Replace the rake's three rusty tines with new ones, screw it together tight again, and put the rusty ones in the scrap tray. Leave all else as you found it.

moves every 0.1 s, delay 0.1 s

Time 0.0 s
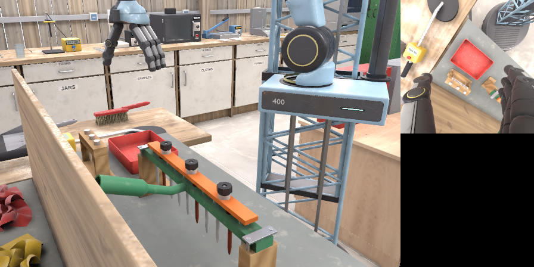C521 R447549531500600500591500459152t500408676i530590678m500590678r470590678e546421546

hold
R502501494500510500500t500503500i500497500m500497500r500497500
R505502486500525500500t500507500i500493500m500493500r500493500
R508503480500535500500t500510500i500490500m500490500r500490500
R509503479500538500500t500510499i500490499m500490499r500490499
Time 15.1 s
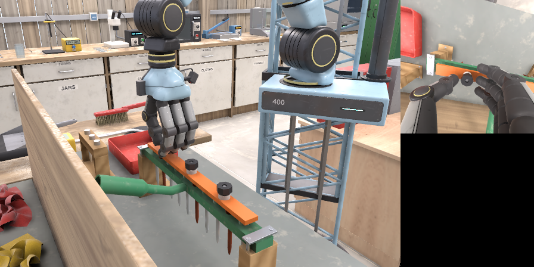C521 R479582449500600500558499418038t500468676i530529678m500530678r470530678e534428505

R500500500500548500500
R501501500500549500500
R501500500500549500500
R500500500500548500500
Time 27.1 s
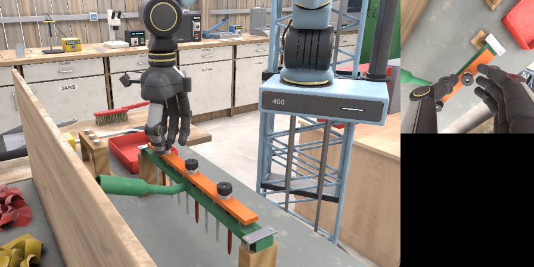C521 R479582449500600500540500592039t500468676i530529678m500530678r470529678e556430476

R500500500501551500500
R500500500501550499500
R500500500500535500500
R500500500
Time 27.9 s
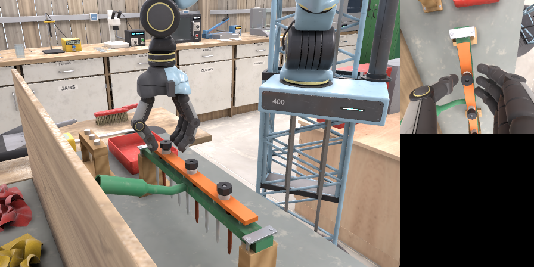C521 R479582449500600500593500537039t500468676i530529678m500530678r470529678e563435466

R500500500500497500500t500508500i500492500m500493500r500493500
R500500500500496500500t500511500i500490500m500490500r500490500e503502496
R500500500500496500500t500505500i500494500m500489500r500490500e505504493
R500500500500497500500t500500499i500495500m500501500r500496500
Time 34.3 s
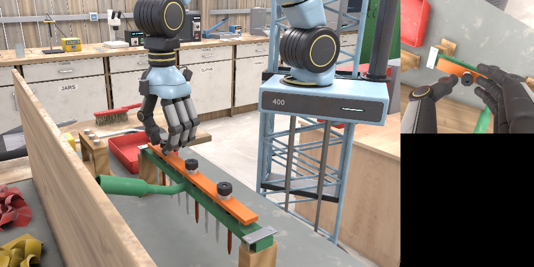C521 R479582449500600500573500432039t500468676i530529678m500530678r470529678e532428508

R500499500500547500500
R500499500500547500500
R500500500500547500500
R501500500500547500500
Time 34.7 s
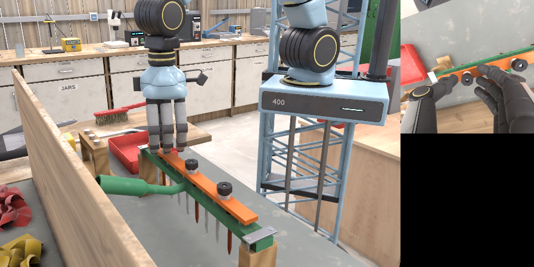C521 R479581449500600500512500401039t500468676i530529678m500530678r470529678e536427503

R501500500500547500500
R500500500500547500500
R500500500500546500500
R500500500500546500500
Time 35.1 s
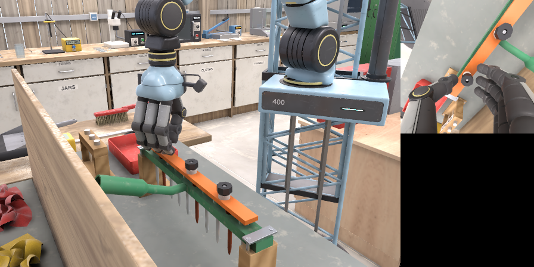C521 R479582449500600500446500416039t500468676i530529678m500530678r470529678e540427499

R501500500500547500500
R500500500500547500500
R500500500500547500500
R500500500500547500500
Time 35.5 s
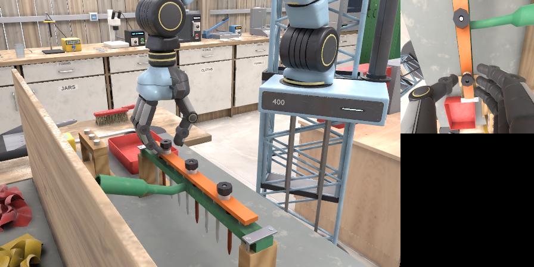C521 R479582449500600500405500468039t500468676i530529678m500530678r470529678e544427494

R500500500500547500500
R500500499500547500500
R500500499500547500500
R500500500500547500500
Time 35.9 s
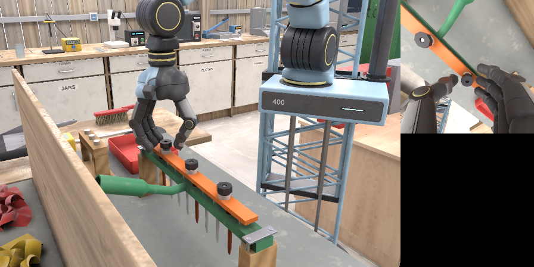C521 R479582449500600500407500536039t500468676i530529678m500530678r470529678e547428489

R500499500500547500500
R500499500500548500500
R500500500500549500500
R500500500500549500500
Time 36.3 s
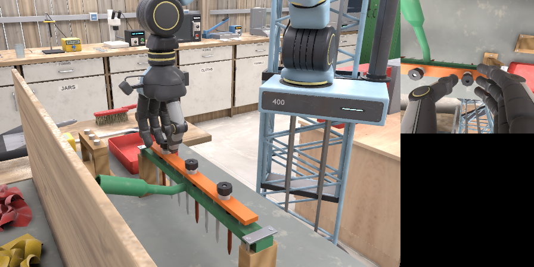C521 R479581449500600500452500588039t500468676i530529678m500530678r470529678e551428484

R500500500500549500500
R501500500500549500500
R501500500500549500500
R500500500500549500500
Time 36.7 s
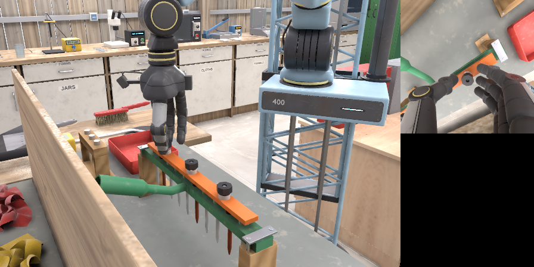C521 R479581449500600500521500598039t500468676i530529678m500530678r470529678e555430478

R500501500501549500500e510506484
R500501500501549500500
R500500500500550500500
R500500499500538500500
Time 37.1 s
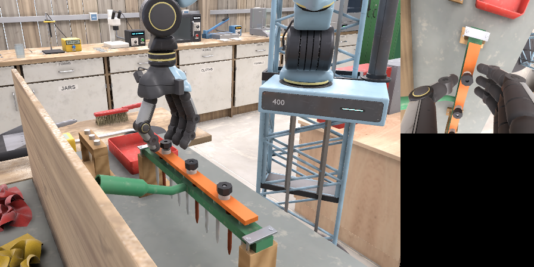C521 R479581449500600500581500559039t500468676i530529678m500530678r470529678e560432472

R500500500500518500500
hold
R499499501500500500500
hold
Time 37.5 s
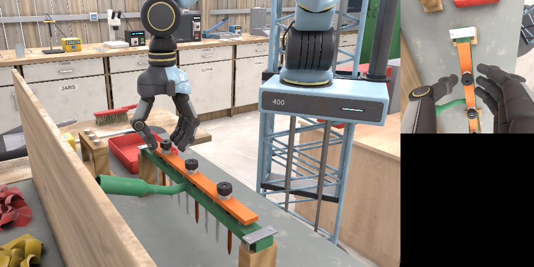C521 R479581449500600500593500537039t500468676i530529678m500530678r470529678e562434468

Rt500499500i500499500
R500500500500499500500t500503500i500496500m500497500r500496500
R500500500500498500500t500507500i500492500m500493500r500493500e502501496
R500500500500496500500t500510500i500490500m500490500r500490500e503502494
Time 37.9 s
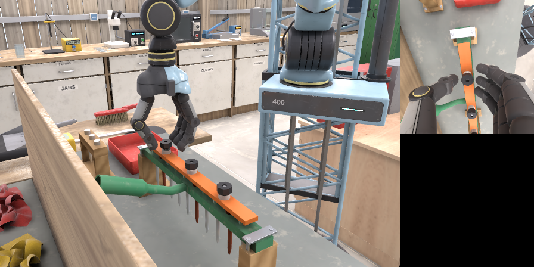C521 R479581449500600500593500538037t500469676i530527678m500528678r470527678e562434468

R501500500500496500500t500511500i500495500m500489500r500495500e504503493
R500500500500496500500t500504500i500494500m500499500r500495500e503502496
R500500500500496500500t500503499i500498499m500498499r500498499
R500501500500490500500t500510496i500495498m500494497r500495498
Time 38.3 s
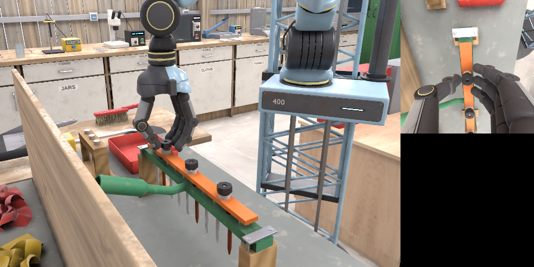C521 R479581449500600500590500543025t500475676i530519678m500524679r470519678e564435466

R500501500500481500500t500516493i500493497m500489496r500492497
R500500501500468500500t500518492i500493497m500488496e488492518
R501499501500457500500t500517493i500494498m500487496r500494498
R501499501500451500500t500516494
